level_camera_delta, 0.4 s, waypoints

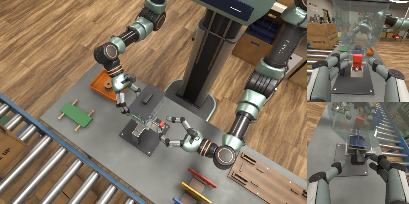R -39 776 382, 45 66 -60, -54 -34 -77, 56, tips 0 -37 146, 12 36 147, -12 36 147. L 83 758 294, -82 17 54, 55 0 83, 47, tips 0 33 146, 12 -31 147, -12 -31 147. Base. Camera 1725, 4 88 46, 100 -5 0

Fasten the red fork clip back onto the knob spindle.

R468454541500500500533t500484500i500517500m500517500 L545476472500500500533t500516500i500483500m500483500 B500500500
